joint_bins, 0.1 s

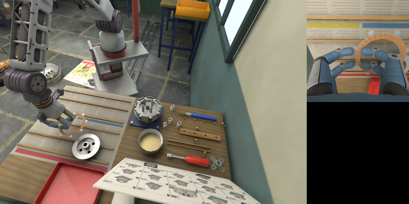R joints 37 41 94 1 45 -94, 767 -362 51, 0 2 -100, 56 83 1, 15, tips 19 -16 130, 18 15 130, -18 15 130, -18 -16 131. Torso joints 391. Camera 1223 -175 626, -56 31 -77, 43 90 5

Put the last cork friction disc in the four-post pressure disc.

122 124 132 129 129 125 1 128 128 128 128 128 128 128 128 128 128 128 128 128
